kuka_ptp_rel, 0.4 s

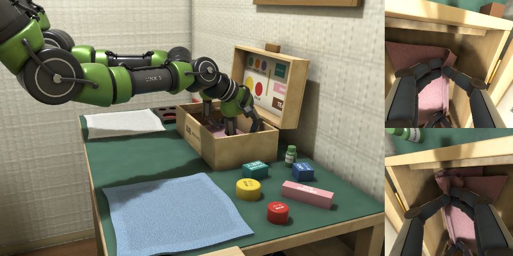R joints -15 25 65 -24 -33 -152, 739 -81 41, 34 0 -94, -94 -1 -34, 0, tips 0 -6 141, 12 9 145, -12 10 145. L joints -15 25 64 -25 -32 -151, 744 84 42, 34 0 -94, 94 0 34, 0, tips 0 -4 141, 12 -21 145, -12 -20 145. Torso joints 634. Base. Camera 299 -868 397, 32 89 -34, 94 -34 0

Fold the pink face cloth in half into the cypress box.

R: PTP_REL {A1 0.03, A2 -0.17, A3 0.96, A4 0.53, A5 -0.71, A6 -0.63}
L: PTP_REL {A1 0.02, A2 -0.09, A3 0.81, A4 0.50, A5 -0.65, A6 -0.59}
